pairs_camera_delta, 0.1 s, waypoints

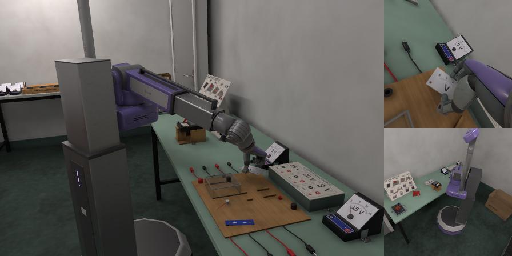R 246 174 1255, 4 95 31, 71 -24 67, 23, tips 16 18 107, 16 79 106, 7 32 70, -8 29 64, -17 31 57. Base. Camera 606, -4 -95 -31

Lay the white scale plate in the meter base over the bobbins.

position x=-2 y=-64 z=+60 rotation rx=+0.0 ry=-0.5 rz=-0.2 grip=-14 thumb thumb_x=+0 thumb_y=+6 thumb_z=-1 index index_x=+1 index_y=-8 index_z=-2 middle middle_x=+0 middle_y=+0 middle_z=+1 ring ring_x=+0 ring_y=+0 ring_z=-2 little little_x=+1 little_y=-1 little_z=+1 | base forward=-1 left=+0 turn_left=+0.0
